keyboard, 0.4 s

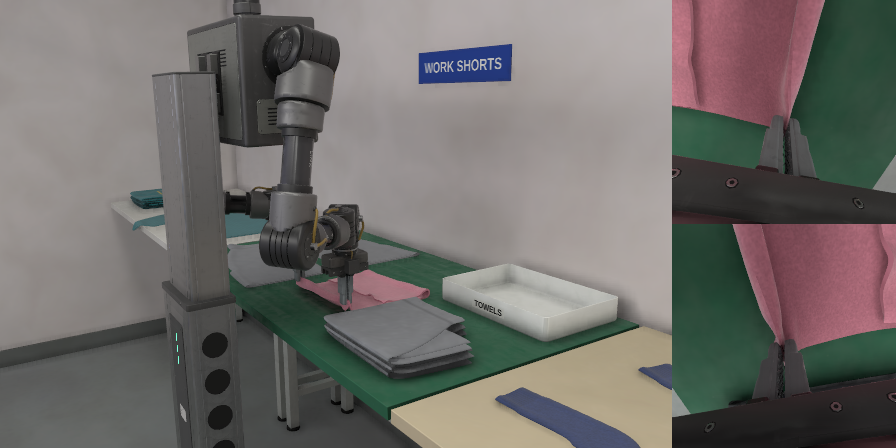R 10 523 1506, 0 100 0, 87 0 50, 4. L -118 524 1713, 0 100 0, -87 -1 -50, 4. Base. Camera 566, -1 21 98, 100 3 0

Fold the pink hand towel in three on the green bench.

R> d24 r35 w14 x4 L> d24 r35 w14 x4
